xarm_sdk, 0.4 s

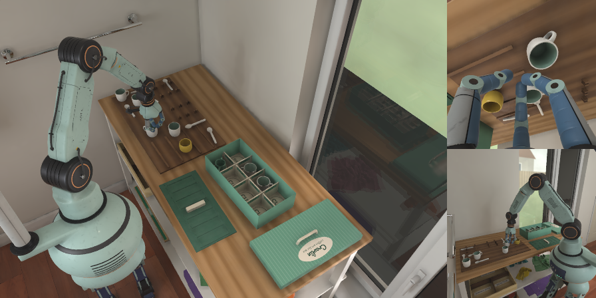R 250 -405 106, 6 -9 -99, 61 -78 11, 11, tips 0 -23 147, 7 4 147, -7 4 147. Base. Camera -956 -32 1274, 58 -35 -73, -52 -85 0
arm.set_servo_cartesian([250.3, -404.6, 106.4, 173.8, 0.7, 37.8])
arm.set_gripper_position(64)
arm.move_thumb(0.0, -23.1, 146.5)
arm.move_index(7.4, 4.2, 146.5)
arm.move_middle(-7.5, 3.9, 146.8)
base.move(0.0, 0.0, 0.0)

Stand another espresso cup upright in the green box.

arm.set_servo_cartesian([289.1, -385.4, 97.7, 173.8, 0.0, 36.8])
arm.set_gripper_position(60)
arm.move_index(6.9, 4.0, 146.2)
arm.move_middle(-7.3, 3.8, 146.4)
